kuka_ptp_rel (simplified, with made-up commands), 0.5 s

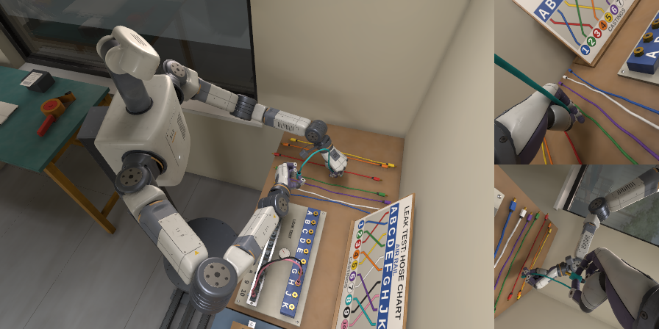R joints 88 50 -113 115 39 5 -40, 529 -26 248, 79 48 -37, -53 85 -2, 1, tips 18 36 106, 19 57 108, 6 45 63, -10 43 55, -22 42 51. L joints 42 17 -41 65 47 -53 -19, 677 94 51, 7 -1 -100, -75 66 -6, 0, tips 9 -53 119, 20 -34 118, 6 -46 62, -10 -43 56, -22 -42 51. Torso joints 848. Base. Camera 454 -670 1203, -10 58 -81, 100 6 -8

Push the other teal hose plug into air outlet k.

R: PTP_REL {A1 7.11, A2 -0.76, A3 -6.92, A4 -0.99, A5 -0.68, A6 4.71, A7 3.63}
R: GRIP(0.0)
L: PTP_REL {A1 -0.76, A2 -1.39, A3 -0.34, A4 -4.57, A5 0.83, A6 3.61, A7 -3.25}
L: SET_thumb({thumb_x -0.6, thumb_y 4.0, thumb_z 2.2})
L: SET_index({index_x -0.8, index_y -3.0, index_z 2.3})
